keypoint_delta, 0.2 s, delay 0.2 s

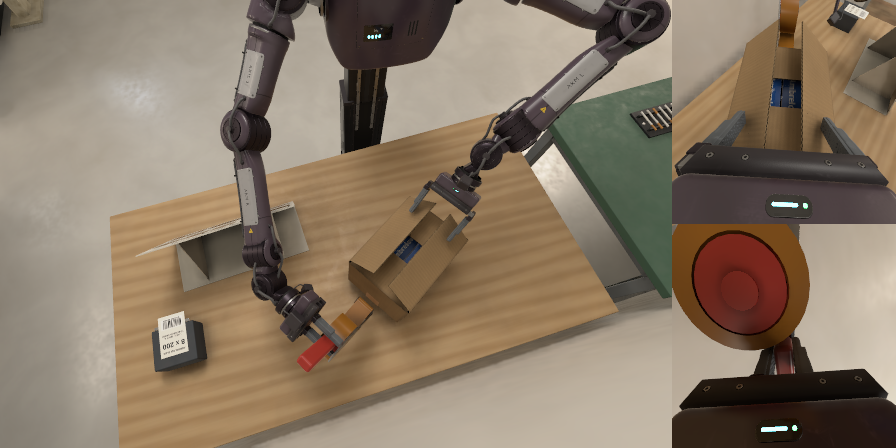R -26 798 37, 74 0 -67, 55 -57 60, 22. L 230 812 339, -48 70 -52, -74 -1 68, 110. Base. Camera 1069, -2 92 38, 100 3 0

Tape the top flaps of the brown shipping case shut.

R511501512512488514488513488 L498546499505500498499499504 B500500500
